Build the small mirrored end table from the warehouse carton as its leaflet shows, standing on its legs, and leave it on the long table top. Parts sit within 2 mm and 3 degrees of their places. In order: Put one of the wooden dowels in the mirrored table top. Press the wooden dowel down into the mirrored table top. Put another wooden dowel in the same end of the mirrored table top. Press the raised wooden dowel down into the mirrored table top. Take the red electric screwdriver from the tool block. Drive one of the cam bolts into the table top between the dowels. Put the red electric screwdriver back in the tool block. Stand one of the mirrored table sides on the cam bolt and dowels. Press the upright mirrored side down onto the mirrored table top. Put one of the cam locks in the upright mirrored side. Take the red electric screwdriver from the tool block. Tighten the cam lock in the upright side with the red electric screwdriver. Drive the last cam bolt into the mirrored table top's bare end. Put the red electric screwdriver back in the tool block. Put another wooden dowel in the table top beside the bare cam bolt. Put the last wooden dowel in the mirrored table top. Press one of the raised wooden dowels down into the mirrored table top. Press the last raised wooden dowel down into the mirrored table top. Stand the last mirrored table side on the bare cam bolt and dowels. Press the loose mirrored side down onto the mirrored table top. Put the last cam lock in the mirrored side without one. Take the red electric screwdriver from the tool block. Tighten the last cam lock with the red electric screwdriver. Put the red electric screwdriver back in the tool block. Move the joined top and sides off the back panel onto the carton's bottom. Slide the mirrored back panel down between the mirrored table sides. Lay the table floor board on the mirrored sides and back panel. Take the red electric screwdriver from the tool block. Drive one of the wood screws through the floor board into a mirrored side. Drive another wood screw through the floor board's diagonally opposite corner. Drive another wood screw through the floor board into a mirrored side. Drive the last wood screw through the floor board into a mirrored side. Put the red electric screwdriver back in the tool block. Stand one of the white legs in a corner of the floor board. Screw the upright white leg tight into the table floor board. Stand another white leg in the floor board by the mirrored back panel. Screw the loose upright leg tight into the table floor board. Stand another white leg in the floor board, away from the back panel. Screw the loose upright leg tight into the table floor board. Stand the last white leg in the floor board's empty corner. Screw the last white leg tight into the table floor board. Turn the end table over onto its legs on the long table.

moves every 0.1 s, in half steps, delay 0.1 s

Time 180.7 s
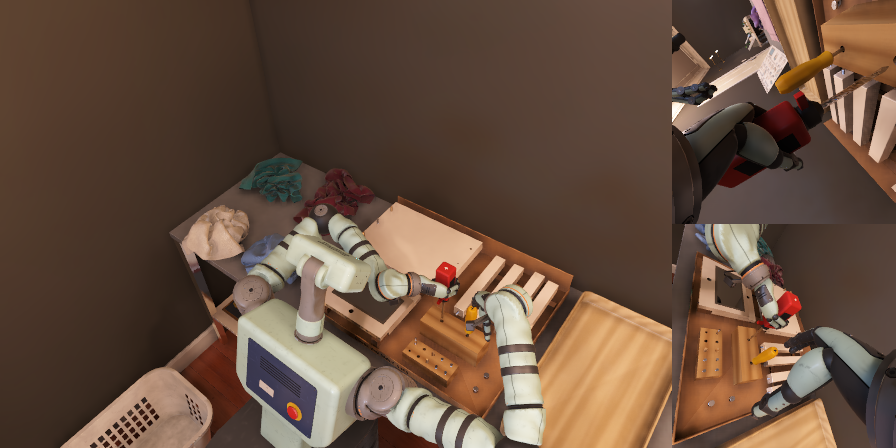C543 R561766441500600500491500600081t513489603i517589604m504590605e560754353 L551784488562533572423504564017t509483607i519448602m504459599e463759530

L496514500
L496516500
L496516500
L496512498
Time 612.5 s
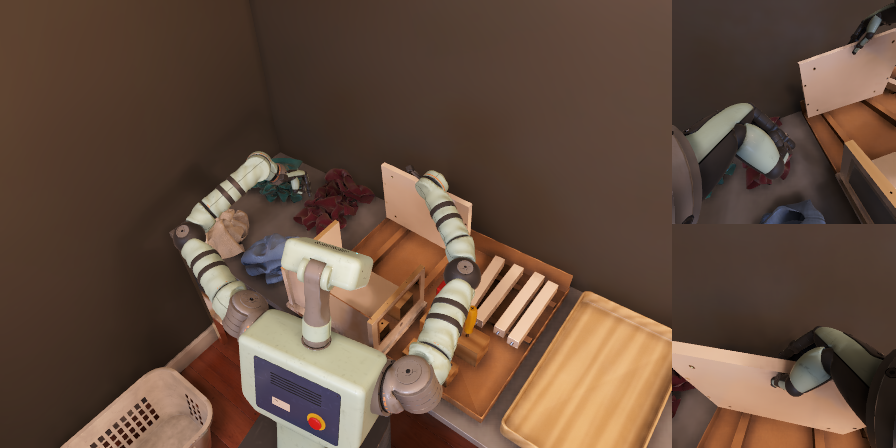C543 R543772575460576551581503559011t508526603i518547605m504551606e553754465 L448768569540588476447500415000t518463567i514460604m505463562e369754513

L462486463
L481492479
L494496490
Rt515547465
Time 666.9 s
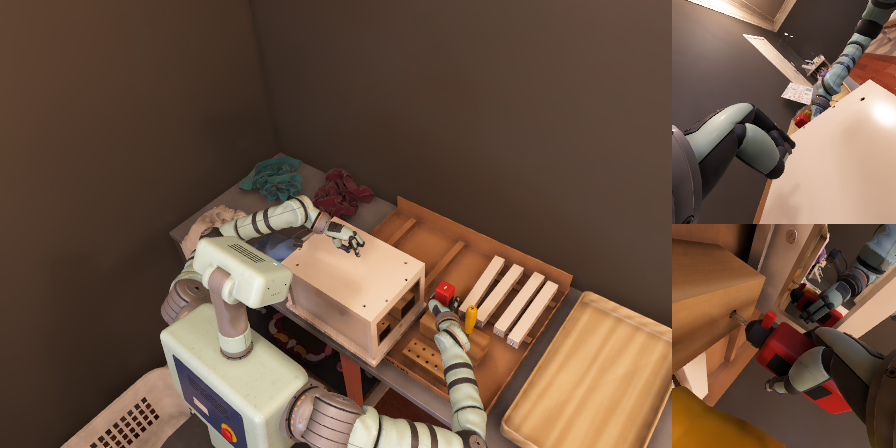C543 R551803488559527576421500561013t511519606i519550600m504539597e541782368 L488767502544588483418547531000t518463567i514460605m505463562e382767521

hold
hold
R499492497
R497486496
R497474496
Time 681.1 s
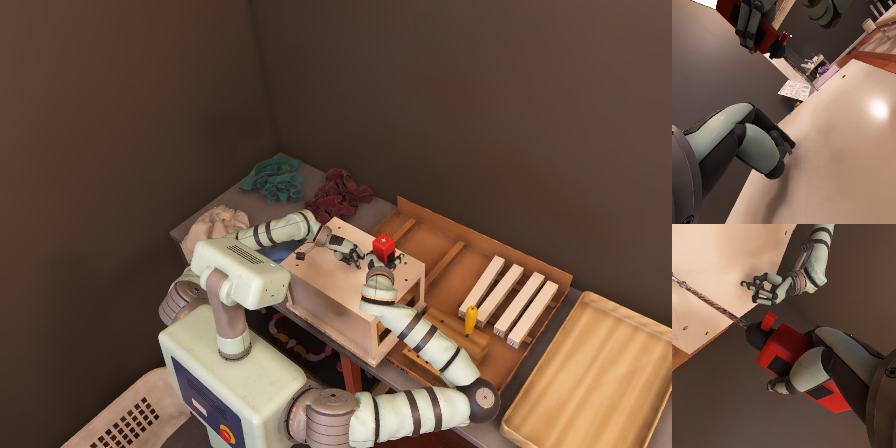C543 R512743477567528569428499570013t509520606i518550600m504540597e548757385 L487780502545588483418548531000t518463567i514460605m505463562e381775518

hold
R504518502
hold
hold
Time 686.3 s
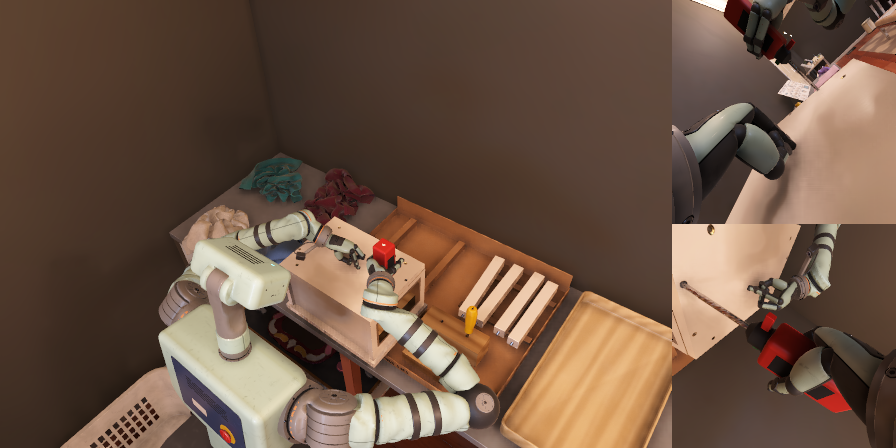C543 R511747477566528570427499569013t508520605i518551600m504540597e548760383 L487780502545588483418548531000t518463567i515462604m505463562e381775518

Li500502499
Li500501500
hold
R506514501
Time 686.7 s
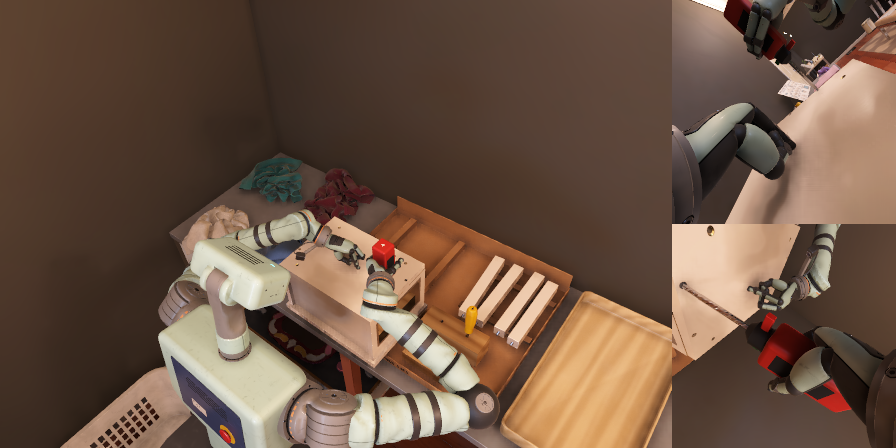C543 R511747477566528570427499569013t508520605i518551600m504540597e548760384 L487780502545588483418548531000t518463567i515462604m505463562e381775518

R506504501 Li499500500
R504492500
R503476499 Li499499500
R498462499
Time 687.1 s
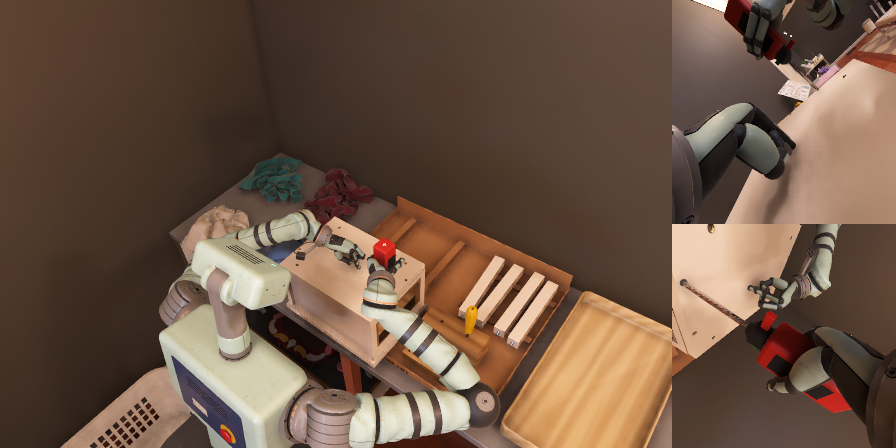C543 R512746477567528569428500569013t511520606i519550600m504540597e548758384 L488780502545588483418548531000t518463567i515461604m505463562e381775518

R496458498
R496468498501502498500 Li499500500
hold
R499496497 Li499498501
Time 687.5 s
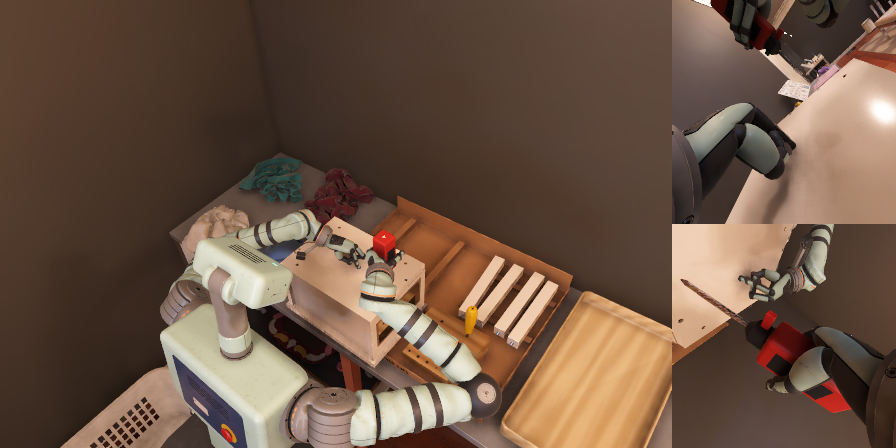C543 R512740477568526569429500570013t511520606i519550600m504540597e548754386 L488780502545588483418548531000t518463567i515461604m505463562e381775518

hold
hold
Li499498501
hold
hold
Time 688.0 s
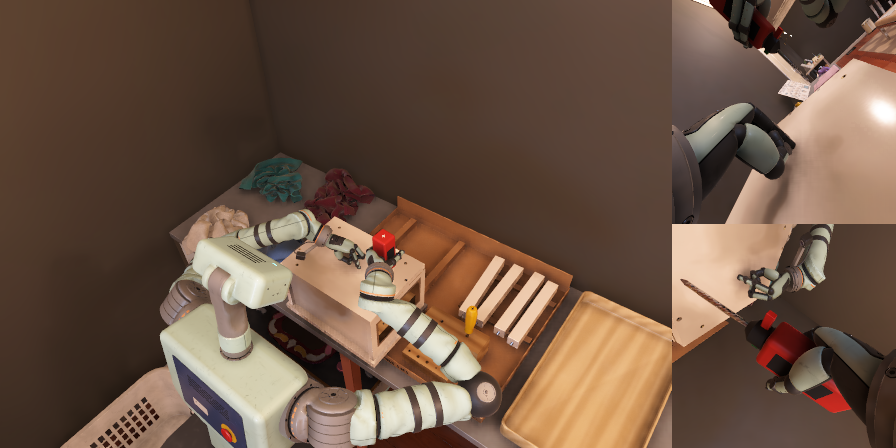C543 R512739477568526569429500570013t511520606i519550600m504540597e548754386 L487780502545588483418548531000t518463567i515460604m505463562e381775518

Li499498501
Li499499500
R501500498 Li499498500
hold
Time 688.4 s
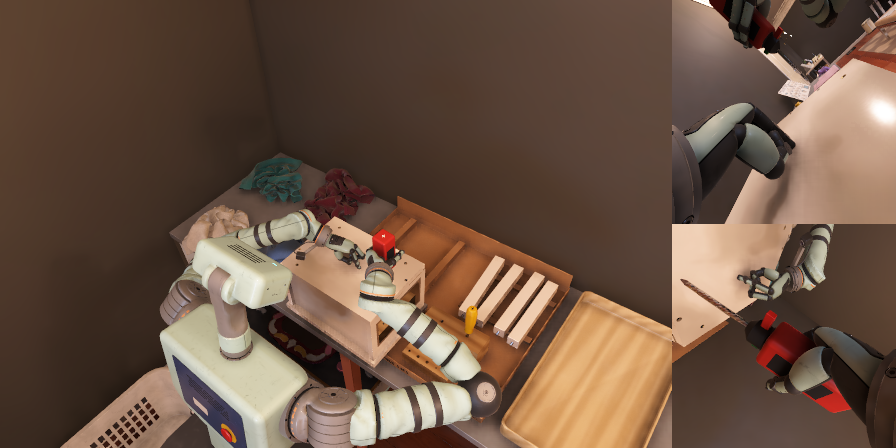C543 R512739477568526569429500570013t511520606i519550600m504540597e548754386 L487780502545588483418548531000t518463567i514460604m505463562e380775518

hold
Li499498501
hold
L499502497i499497501
L501496498
L498490499
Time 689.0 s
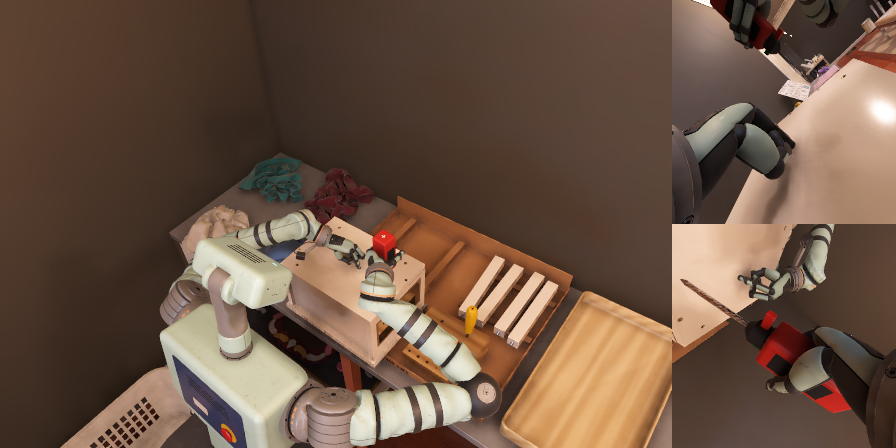C543 R512740477568526569429500570013t511520606i519550600m504540597e548754386 L487780502545588483418548531000t518463567i514459605m505463562e380775518

L489478504
L478468509i500501500
L462462517i500502499
L449462526
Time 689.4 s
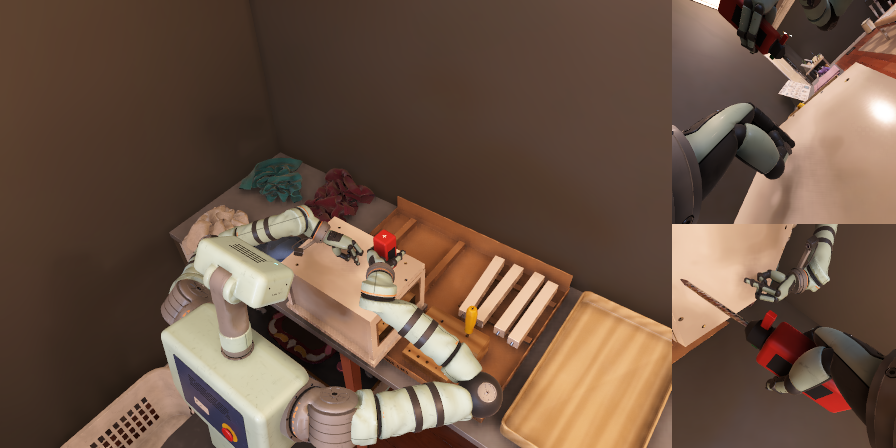C543 R512740477568526569429500570013t511520606i519550600m504540597e548754386 L484775504544588483418547531000t518463567i514458605m505463562e377771519

L443462530
L439466532i500501500
L431476535i500502500
L422484535i500501500
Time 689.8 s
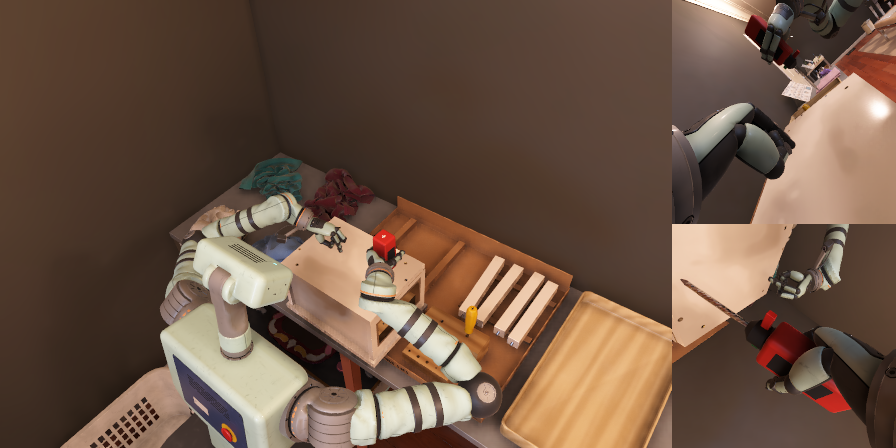C543 R512740477568526569429500570013t511520606i519550600m504540597e548754386 L473769510545588484418547531000t518463567i514460604m505463562e368767519

L418488535i500499500
L418490535499500502500
L429492532i500499500
L446494524
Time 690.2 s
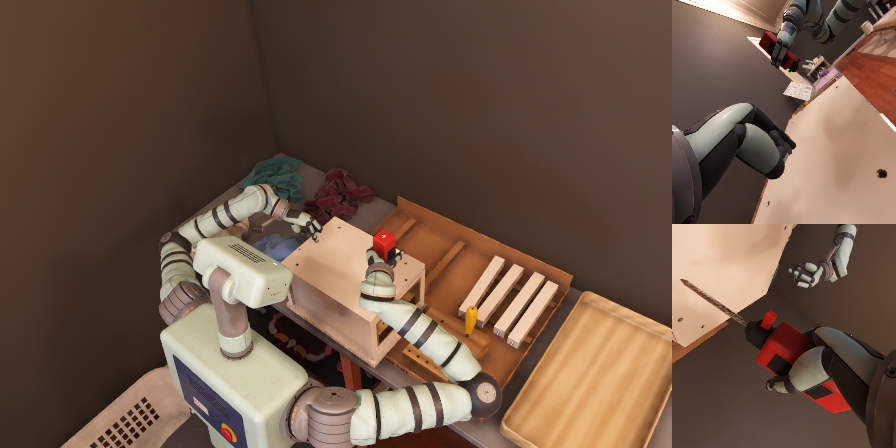C543 R512740477568526569429500570013t511520606i519550600m504540597e548754386 L456766519544588484418547531000t518463567i515461604m505463562e353764515

L471496513i500499501
hold
L499498497
hold
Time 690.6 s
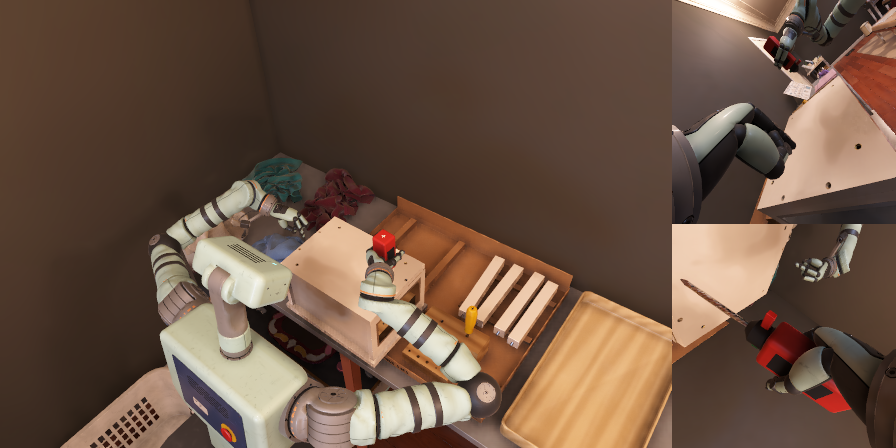C543 R512740477568526569429500570013t511520606i519550600m504540597e548754386 L449766522544588483417547531000t518463567i515461604m505463562e348763513

hold
L486502484511506496500
R499496497 L473508469521512495500
L460512455530518493500
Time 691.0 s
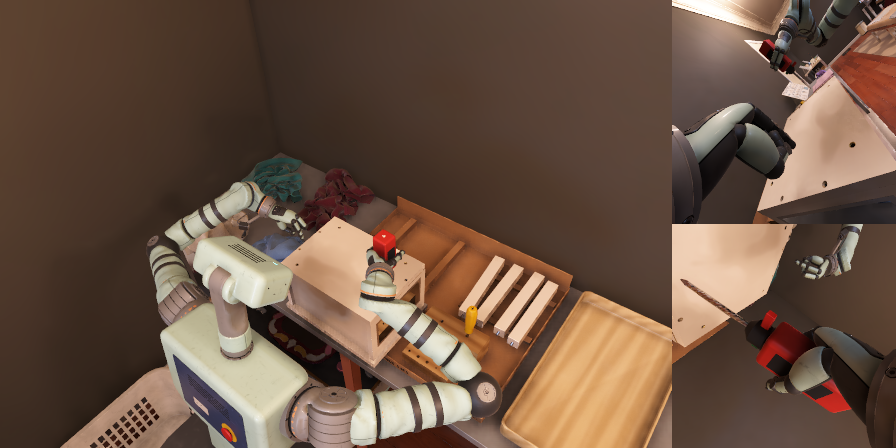C543 R512740478568526569429500570013t511520606i519550600m504540597e548754386 L447766520545588487419547536000t518463567i515460604m505463562e347763512

L450516448536522491500
L447518445538524492500
L449518446538524492500
L455520451533522492500
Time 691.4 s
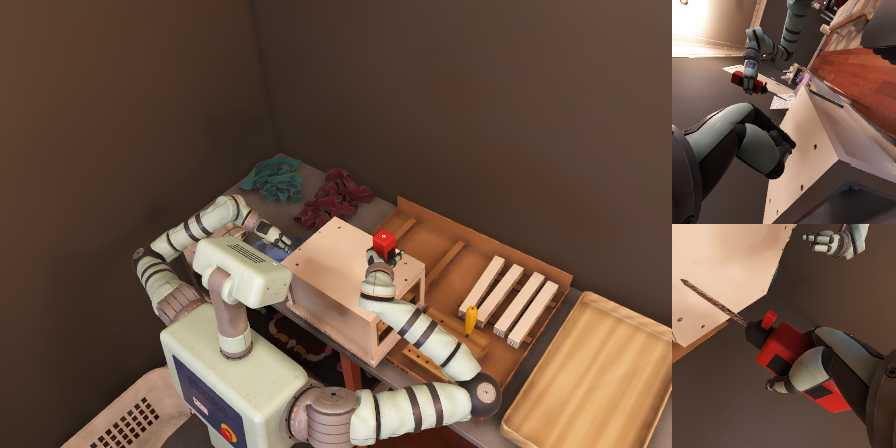C543 R512740477568526569429500570013t511520606i519550600m504540597e548754386 L436770510550587503430539560000t518463567i515460604m505463562e337767504

L464524460528518494500
L480530477517512497500
L496534494
L504534502500502500500
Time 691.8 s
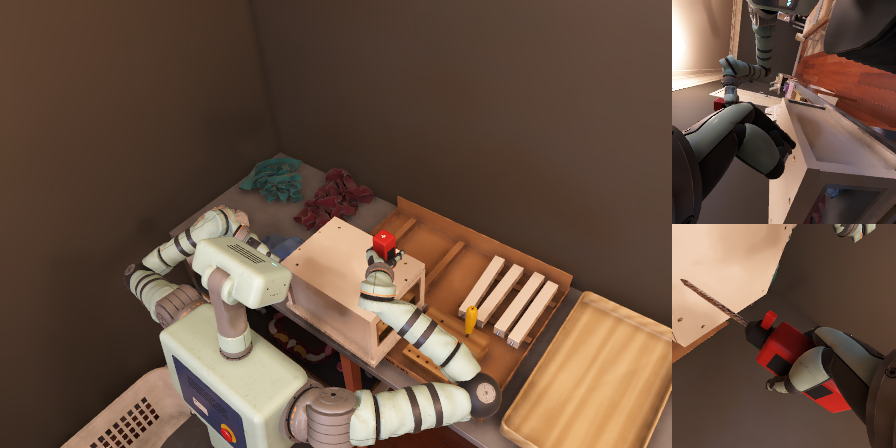C543 R512740477568526569429500570013t511520606i519550600m504540597e548754386 L430777504554583512438530573000t518463567i515460604m505463562e331774496

L504528504
L502518501
L500508500
L501502498
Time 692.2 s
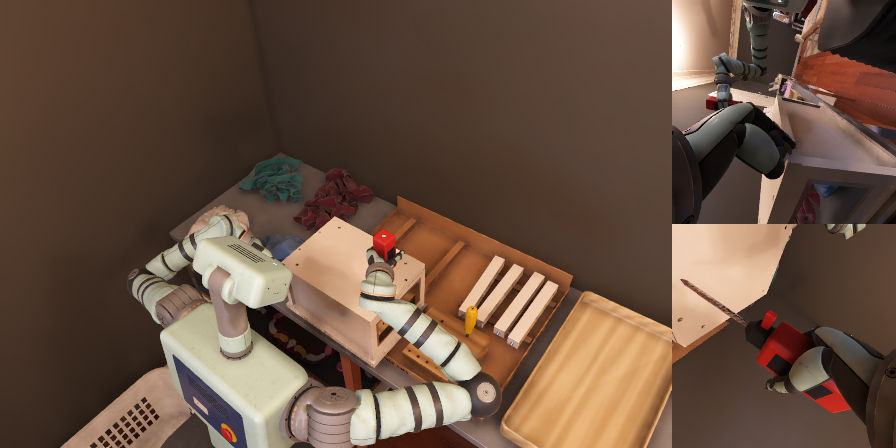C543 R512740478568526569429500570013t511520606i519550600m504540597e548754386 L431783505555583512439530573000t518463567i515460604m505463562e332779494

hold
hold
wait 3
L500498500
L502498501
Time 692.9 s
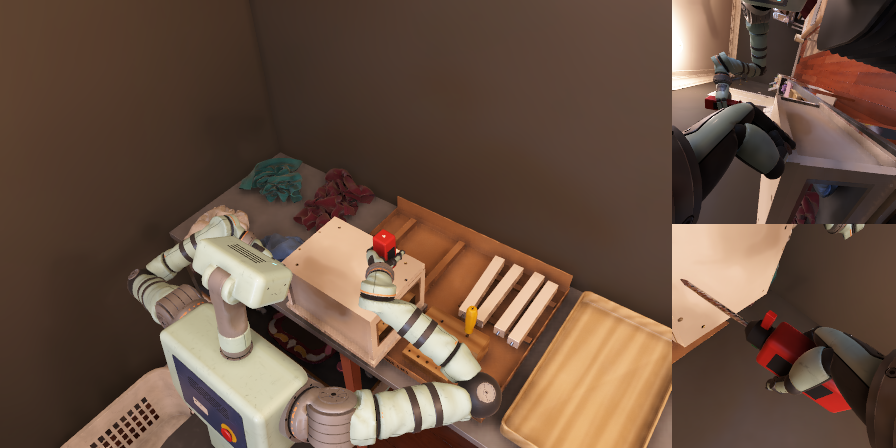C543 R512740477568526569429500570013t511520606i519550600m504540597e548754386 L431783505554583512439530573000t518463567i515460604m505463562e332779495

hold
L500496500
L502496501
hold
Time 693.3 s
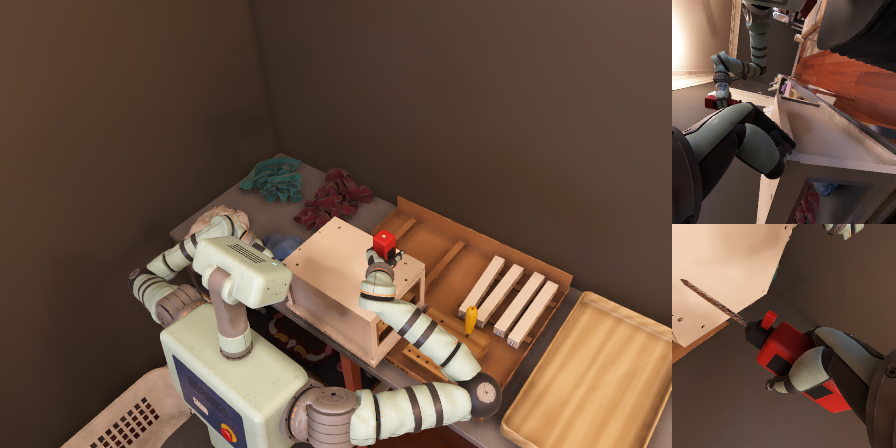C543 R512740478568526569429500570013t511520606i519550600m504540597e548754386 L432783506554583512439530573000t518463567i515460604m505463562e333779495

L502498501i500501500
hold
L504498502i499500500
Li499498500
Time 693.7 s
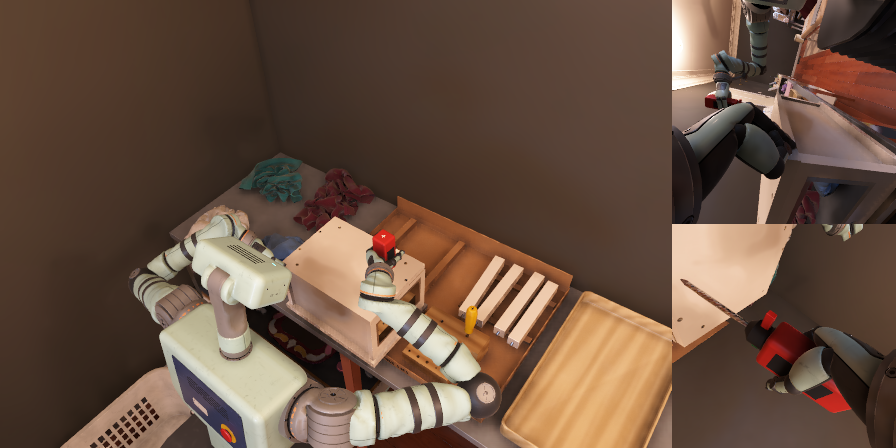C543 R512740477568526569429500570013t511520606i519550600m504540597e548754386 L432783506555583512439530573000t518463567i515461604m505463562e333779495

hold
hold
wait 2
L501496498
L499496497
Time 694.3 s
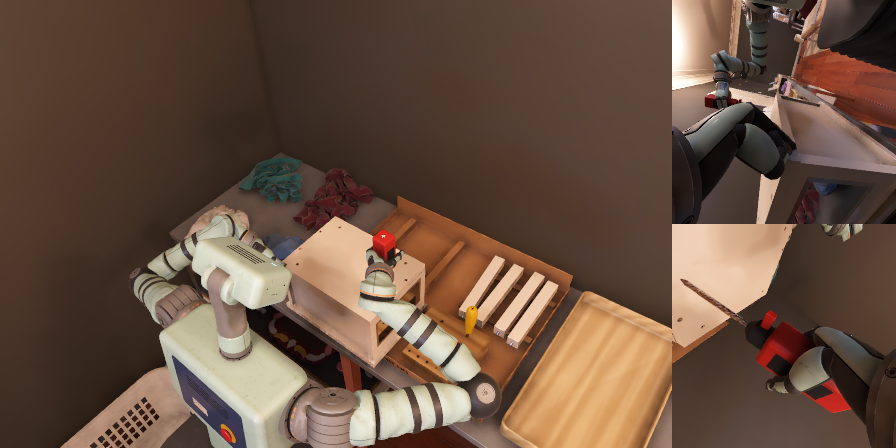C543 R512740477568526569429500570013t511520606i519550600m504540597e548754386 L432783506554583511439530573000t518463567i515462604m505463562e333779496

L497496496
L496498494
Li499496501
Li500498501
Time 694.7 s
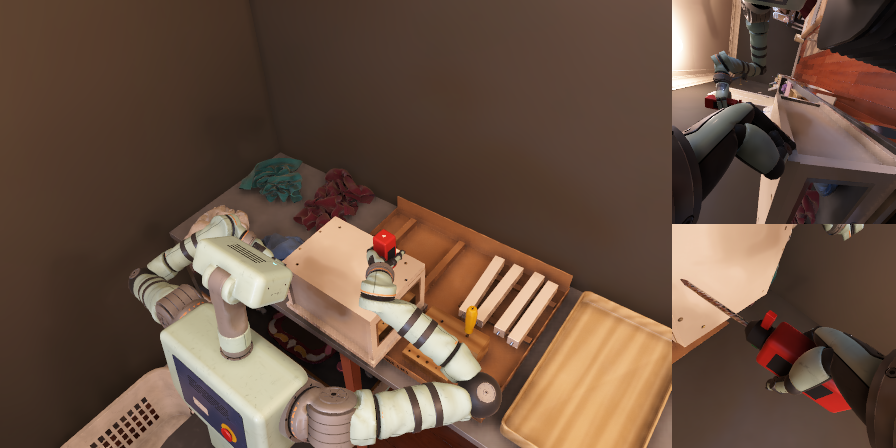C543 R512740478568526569429500570013t511520606i519550600m504540597e548754386 L432783506554583512439530573000t518463567i515462604m505463562e333779495

hold
L499496497
hold
hold
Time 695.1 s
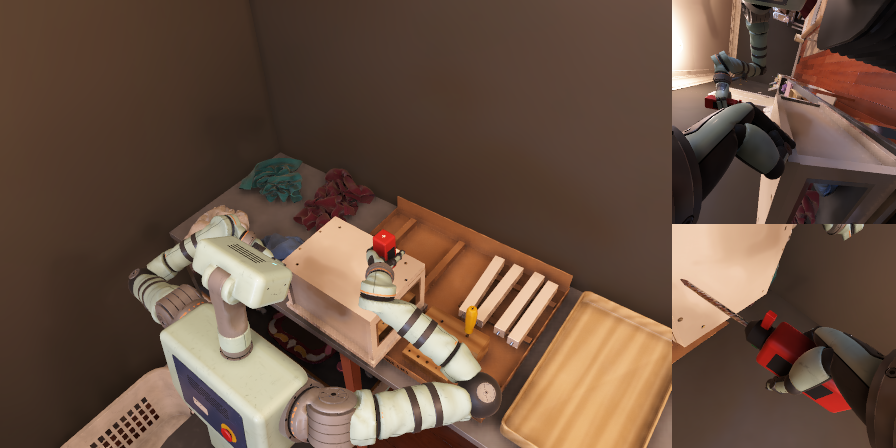C543 R512740477568526569429500570013t511520606i519550600m504540597e548754386 L432783506554583512439530573000t518463567i515460605m505463562e333779495

L508496488
L515496478
L522496473
L529496469503500499500
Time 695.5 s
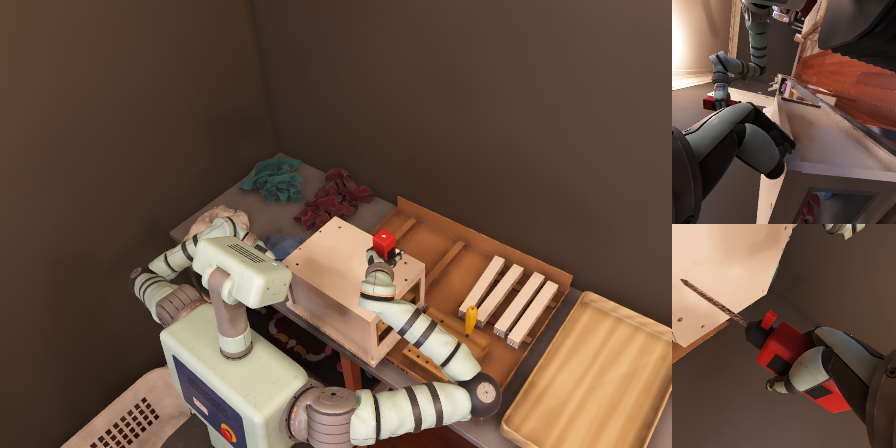C543 R512740477568526569429500570013t511520606i519550600m504540597e548754386 L435783502554583512438530573000t518463567i515460605m505463562e334779497

L531496469
R499496497499498502500 L534496468e530508520
L534496468e532510520
L530496470e531506518
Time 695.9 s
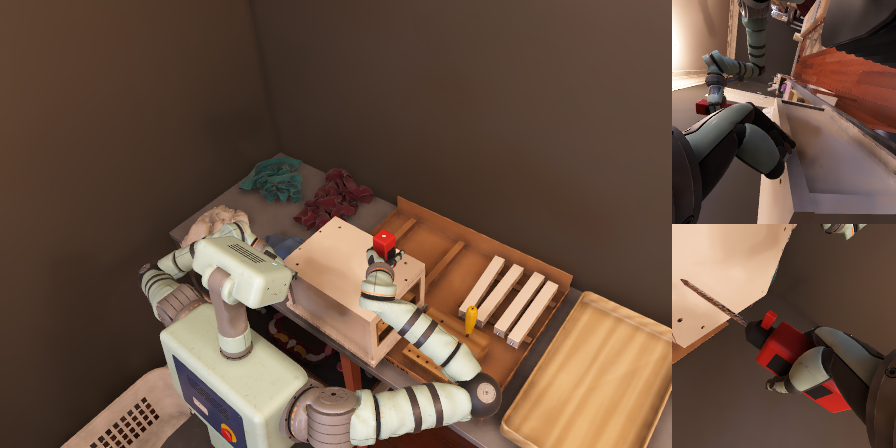C543 R512740478567526569428500570013t511520606i519550600m504540597e548754386 L442783497554583513438529573000t518463567i515460605m505463562e338779500

L521496479
L510496489
L504498497
L502498501
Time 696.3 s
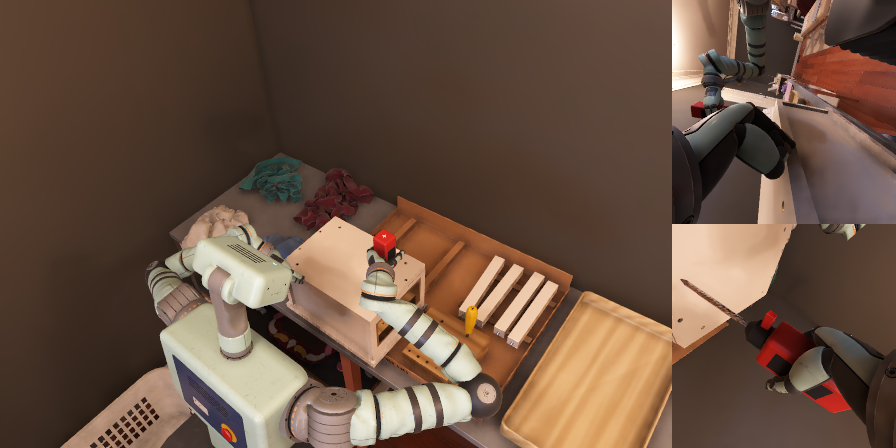C543 R512740477567526569428500570013t511520606i519550600m504540597e548754386 L446783493555583513438529573000t518463567i515460605m505463562e343780502

L502498501
L502496501
L501496503
L503498504500500500500
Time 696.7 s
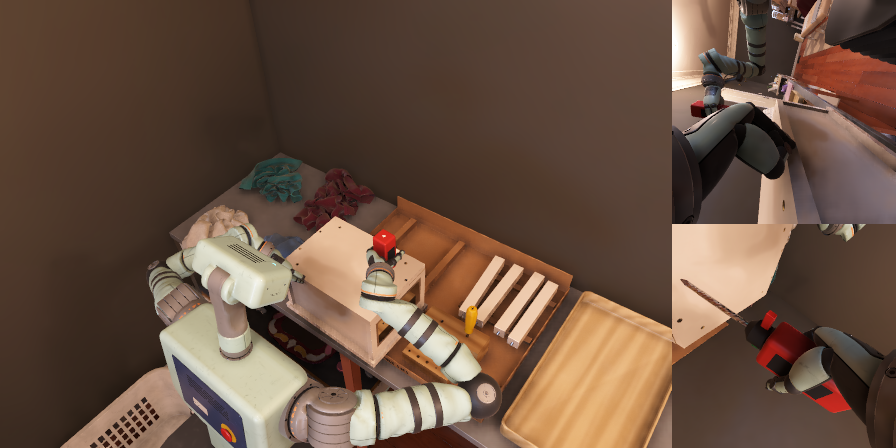C543 R512740477567526569428500570013t511520606i519550600m504540597e548754386 L446783494555583512439530573000t518463567i515460605m505463562e343780503

L504498504
L504498504i499499500
hold
hold
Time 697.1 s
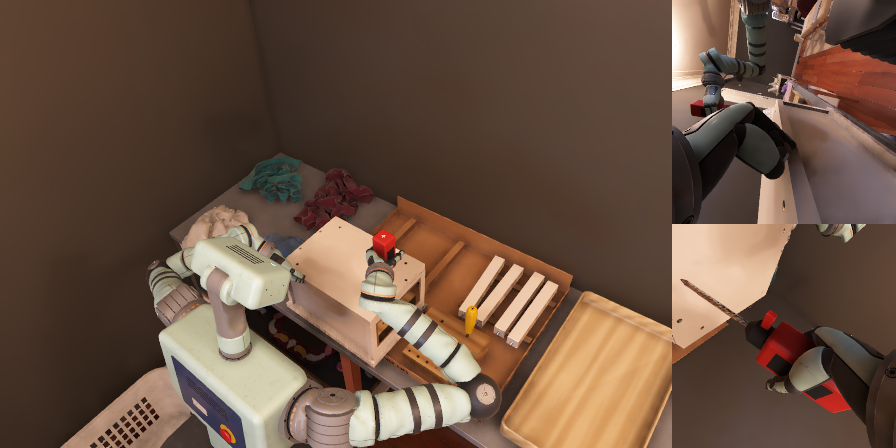C543 R512740477567526569428500570013t511520606i519550600m504540597e548754386 L447783494555583512439530573000t518463567i515461604m505463562e344780503

hold
hold
hold
hold
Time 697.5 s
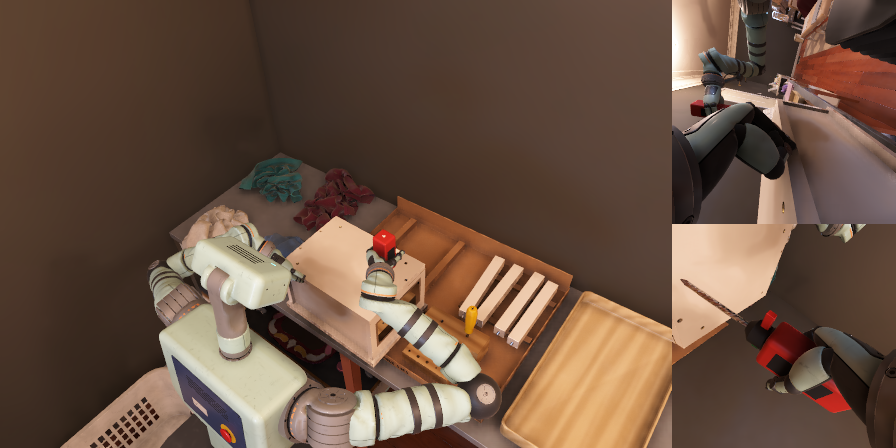C543 R512740477567526569428500570013t511520606i519550600m504540597e548754386 L447783494555583512439530573000t518463567i515462604m505463562e344780503

Li499497501
hold
Li499496501
L503498504
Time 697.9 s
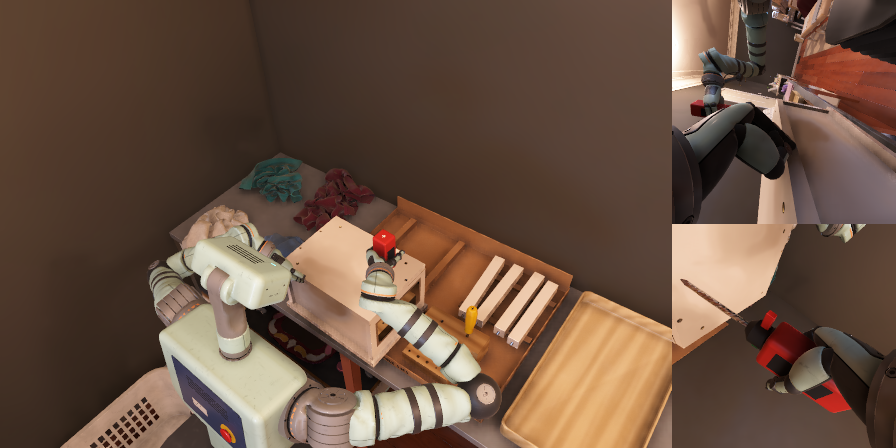C543 R512740477567526569428500570013t511520606i519550600m504540597e548754386 L447783494555583512439530573000t518463567i515462604m505463562e344780503

hold
L504496504i499496501
hold
hold
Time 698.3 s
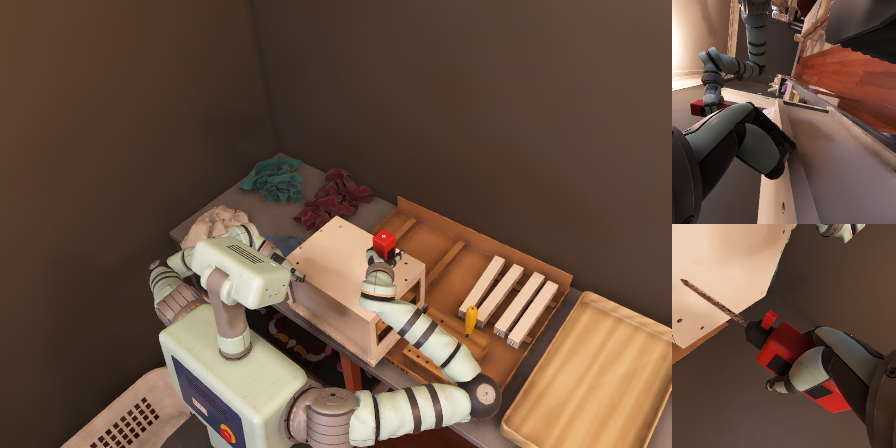C543 R512740477567526569428500570013t511520606i519550600m504540597e548754386 L447783495554583512439530573000t518463567i515462604m505463562e344780503

hold
L504498502i498494502
hold
L504498504
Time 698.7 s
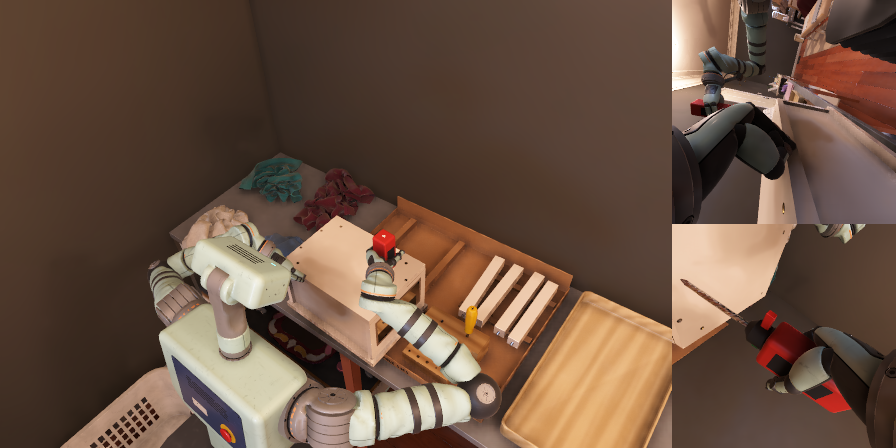C543 R512740477567526569428500570013t511520606i519550600m504540597e548754386 L447783495555583512439530573000t518463567i515462604m505463562e344780503

Li498492502
hold
L505498503
hold
Li498492502
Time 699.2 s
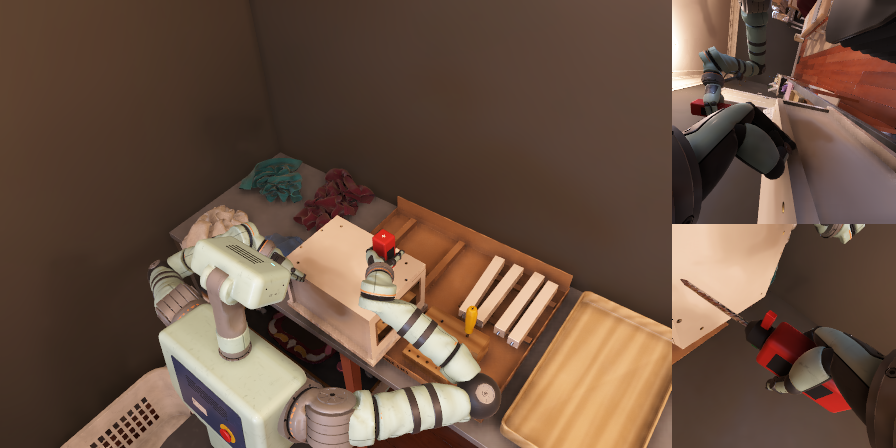C543 R512740478567526569428500570013t511520606i519550600m504540597e548754386 L447783495555583512439530573000t518463567i515462604m505463562e344780503

hold
Li498491502
hold
hold
hold
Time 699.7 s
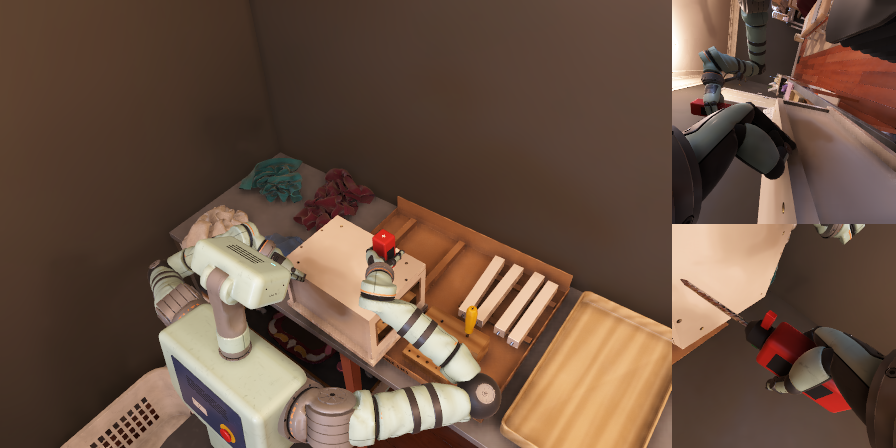C543 R512740477567526569428500570013t511520606i519550600m504540597e548754386 L447783495555583512439530573000t518463567i515462604m505463562e344780503

L505498503i498490502
hold
hold
Li497489502
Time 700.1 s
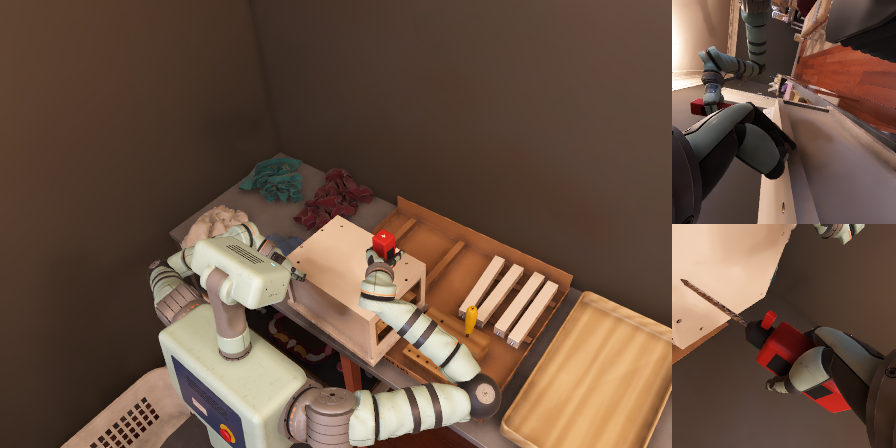C543 R512740477567526569428500570013t511520606i519550600m504540597e548754386 L447783495555583512439530573000t518463567i515461604m505463562e345780504

L505498503
L507498504
Li497489502
Li497488502
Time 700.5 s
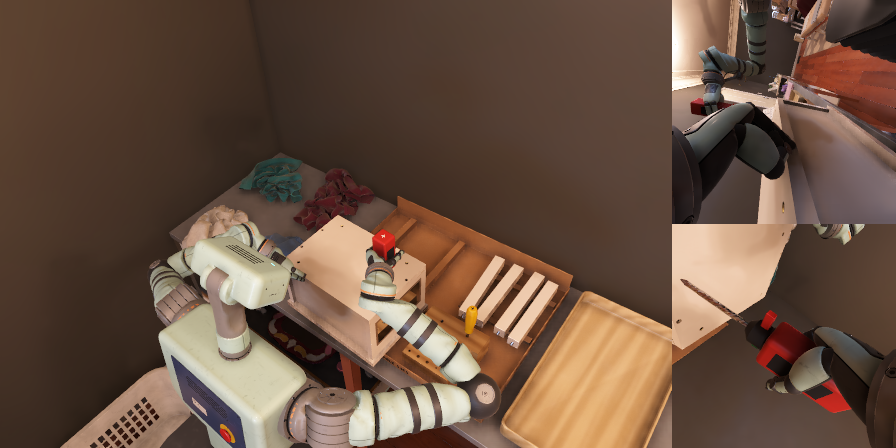C543 R512740477567526569428500570013t511520606i519550600m504540597e548754386 L447783496555583512439530573000t518463567i515461604m505463562e345780504

hold
Li497488502
L504498500i497488502
L502498496
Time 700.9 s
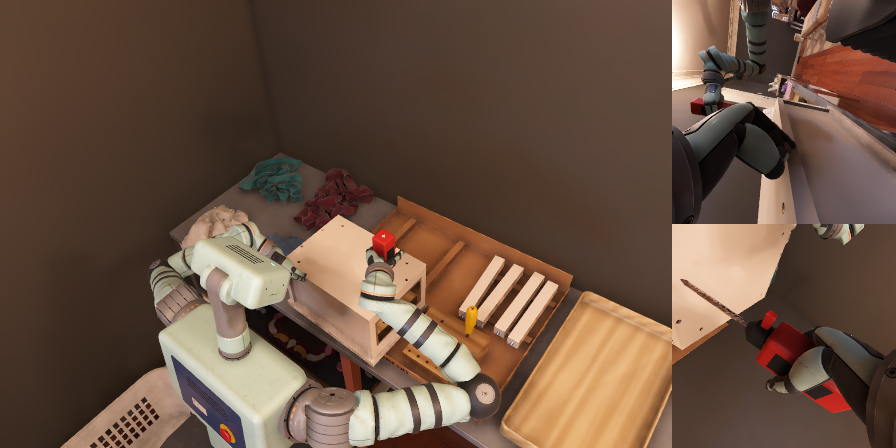C543 R512740477567526569428500570013t511520606i519550600m504540597e548754386 L447783496555583512439530573000t518463567i514460605m505463562e345780504

L499498493
L495498491i498492501
Li498494500
Li501504499
